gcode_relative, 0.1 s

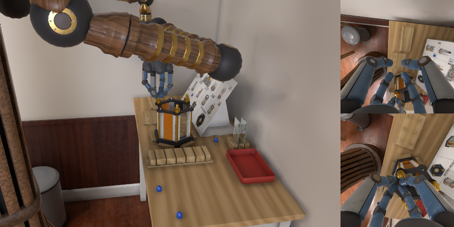R 557 72 211, 0 0 -100, 59 -81 0, 13, tips 0 -17 177, 15 7 176, 0 16 177, -15 0 177. L 677 347 301, 0 -1 -100, 92 40 0, 39, tips 0 29 179, 29 0 179, 0 -29 179, -29 0 178. Camera -123 -893 694, 55 71 -44, 80 -61 3

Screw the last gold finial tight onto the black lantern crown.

T1 G91 G1 X-0.5 Y0.8 Z4.4 A0.0 B0.0 C0.0 S12.8
T2 G91 G1 X0.1 Y-0.1 Z0.0 A0.0 B0.0 C0.0 S39.1
